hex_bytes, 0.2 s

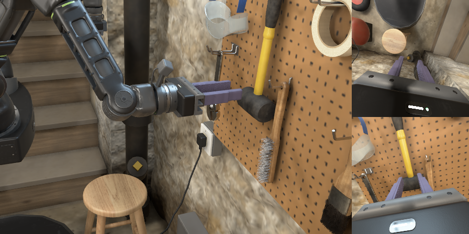R 142 348 841, 93 0 37, 37 0 -93, 42. L -284 485 1443, 0 100 -1, -35 1 94, 42. Camera 1460, 2 45 89, 100 -5 0

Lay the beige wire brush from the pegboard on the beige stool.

8118B480D7E68057F49DB8008008008008008009F3
